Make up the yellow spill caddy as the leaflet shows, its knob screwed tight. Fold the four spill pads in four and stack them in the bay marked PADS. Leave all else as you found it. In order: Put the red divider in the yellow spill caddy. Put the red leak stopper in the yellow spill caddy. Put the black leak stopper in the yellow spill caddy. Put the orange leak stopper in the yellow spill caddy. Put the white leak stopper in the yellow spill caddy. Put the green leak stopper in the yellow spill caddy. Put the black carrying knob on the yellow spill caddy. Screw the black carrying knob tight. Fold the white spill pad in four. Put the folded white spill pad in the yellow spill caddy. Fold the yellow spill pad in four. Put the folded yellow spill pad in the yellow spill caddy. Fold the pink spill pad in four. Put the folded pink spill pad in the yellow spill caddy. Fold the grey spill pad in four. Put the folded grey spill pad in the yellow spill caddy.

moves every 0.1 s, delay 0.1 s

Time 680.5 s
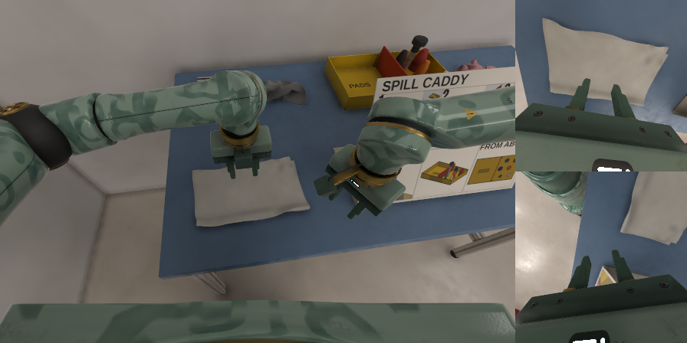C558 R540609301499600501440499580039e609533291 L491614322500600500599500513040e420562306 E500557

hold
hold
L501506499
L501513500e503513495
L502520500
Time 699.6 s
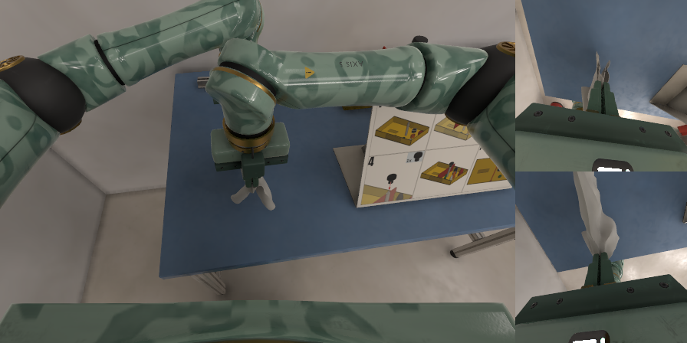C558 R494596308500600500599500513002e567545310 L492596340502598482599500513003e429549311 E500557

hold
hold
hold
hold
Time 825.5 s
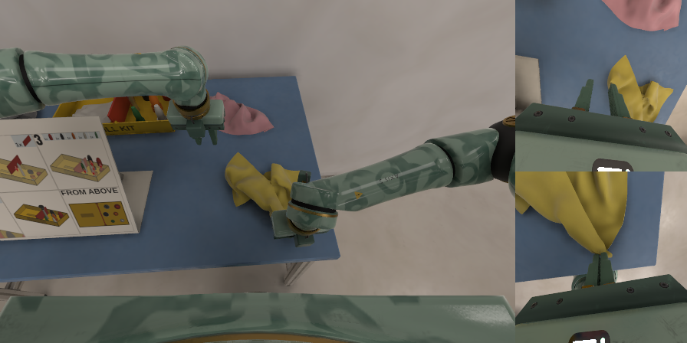C558 R519639296497599511599501511002e588564300 L469614347501599515600499498029e404544306 E500557

R519500494501504502500 L535505499502509499500
R516500495501503502500 L536505499502510499500
R512500496500502501500 L536505499502510499500
R506499498 L536505499502510499500
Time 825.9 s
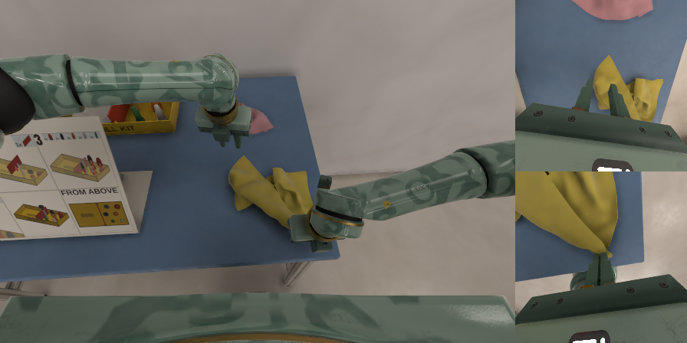C558 R527639294495599513600504506002e597563295 L484617347504599517599499484029e415547309 E500557

R501499499500501500500 L535506499502510499500
L535506499502510499500
L535506499502510499500
L534509498502510499500
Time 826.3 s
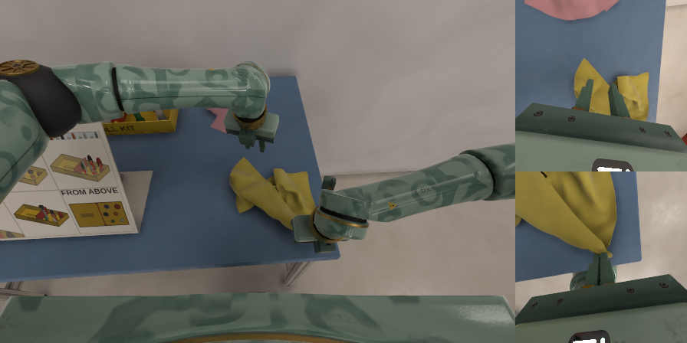C558 R528639294495599513600504505002e599563294 L500619346508598518595498469029e427551311 E500557

L533512497502510499500
L531516496502510500500
L529520495502511500500
L528522494502511499500
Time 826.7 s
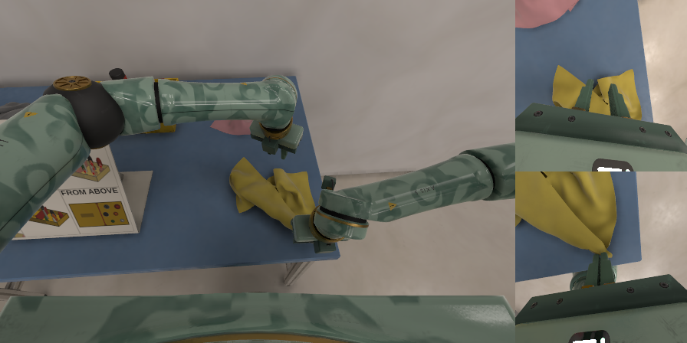C558 R528639294495599513600504505002e599563294 L512625345511598519590499456029e440556310 E500557

L527521495503510499500
L525519495503509499500
L523517495502508499500
L519514496501507500500
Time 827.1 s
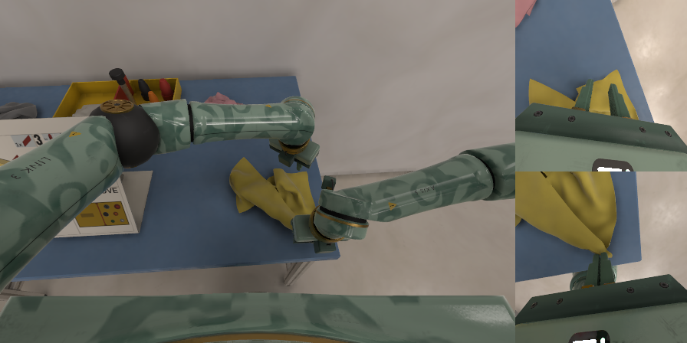C558 R528639294495599513600504505002e599563294 L526635343515597520581499442029e450562307 E500557

L513510498501505500500
L506505498
L502501499
L500500500
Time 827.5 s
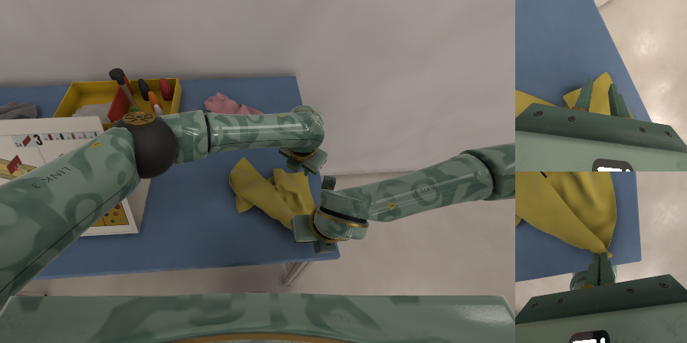C558 R528639294495599513600504505002e599563294 L530638342516597520578500437029e457565304 E500557

hold
hold
L500502499
L501504497
L502506496
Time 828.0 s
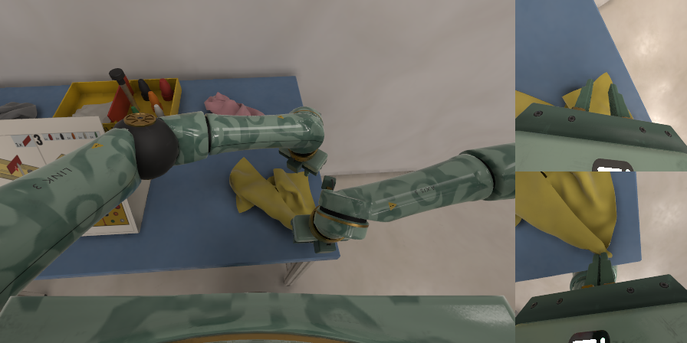C558 R528639294495599513600504505002e599563294 L531639341516597520578500437029e457566304 E500557

L502508496
L502509496
L501509496
L501508497
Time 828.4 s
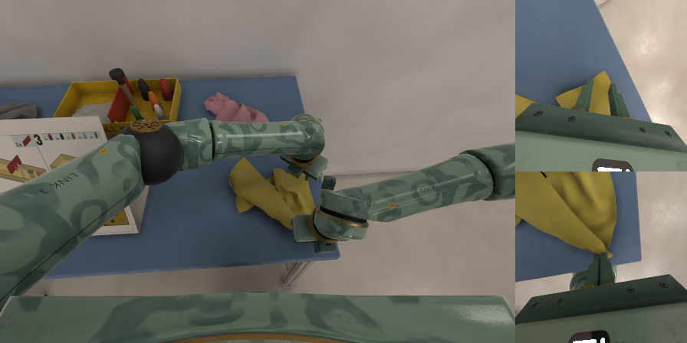C558 R528639294495599513600504505002e599563294 L532643340516597520578500437029e458568303 E500557

L501506498
hold
L500500500
hold
hold
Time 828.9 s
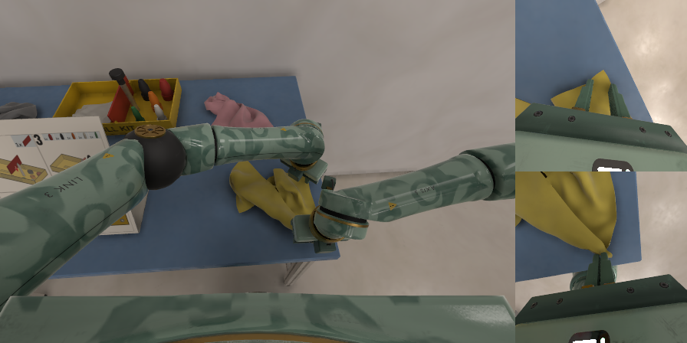C558 R528639294495599513600504505002e599563294 L532645339516597520578500437029e459569302 E500557

L500500500
L500501500
L500502500
L500502500
L500502500
L500502500500500500497
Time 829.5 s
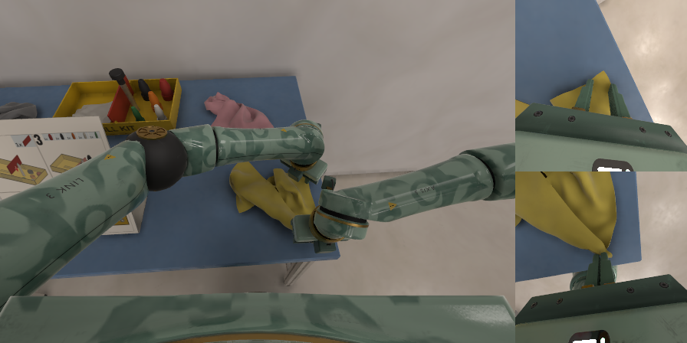C558 R528639294495599513600504505002e599563294 L532646340516597520578500437029e460570301 E500557

hold
hold
hold
hold
L500502500500500500490
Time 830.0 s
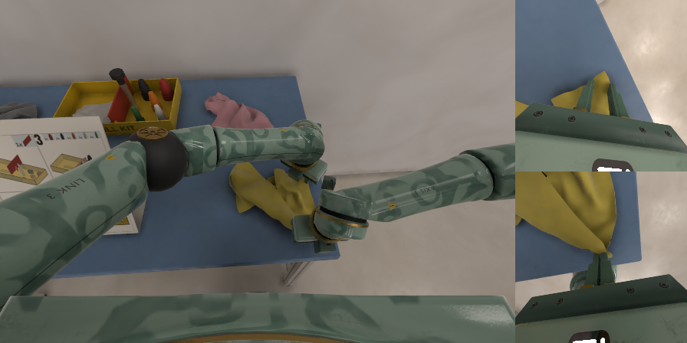C558 R528639294495599513600504505002e599563294 L532646340516597520578500437026e460570301 E500557

L500502500500500500490
L499502500500500500492
L499502500500500500492
L500502500500500500493
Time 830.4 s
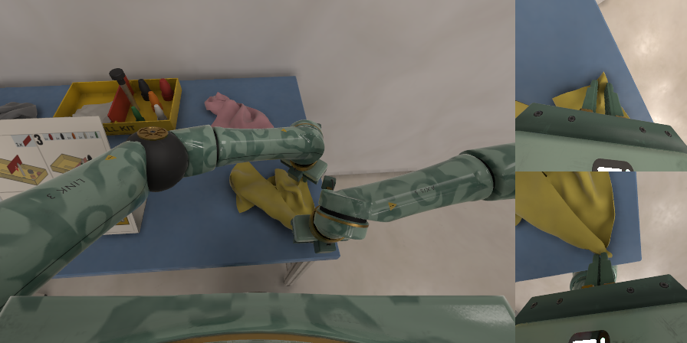C558 R528639294495599513600504505002e599563294 L532646340517597520578500437006e460570301 E500557

hold
L499503500500500500495
L499502499
hold
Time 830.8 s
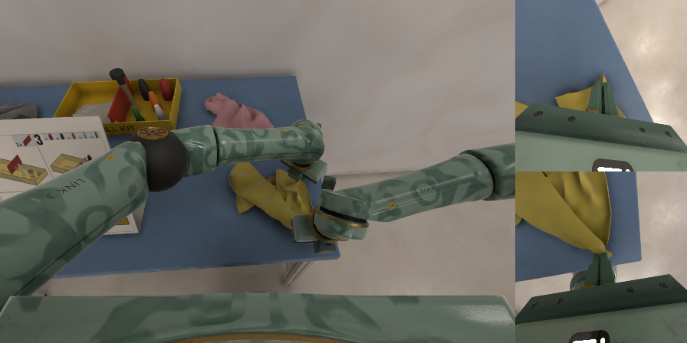C558 R528639294495599513600504505002e599563294 L532646340517597520577499437002e460570301 E500557

L500503500
hold
L499502500
hold
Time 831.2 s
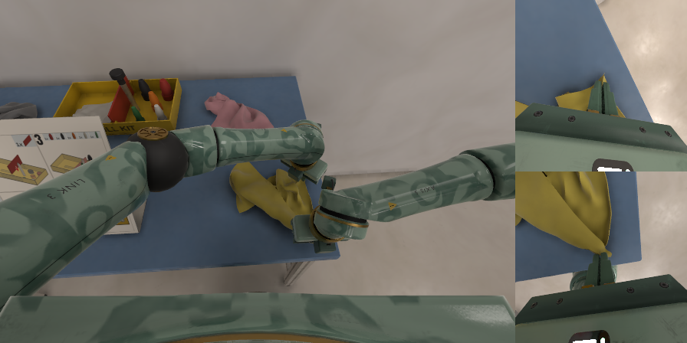C558 R528639294495599513600504505002e599563294 L532646340517597520577500437002e460570301 E500557

hold
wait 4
R500491500500499500500 L497493500499497501500
R500481500499498500500 L495483501498495501500
R500477500499497499500 L494475502497494501500
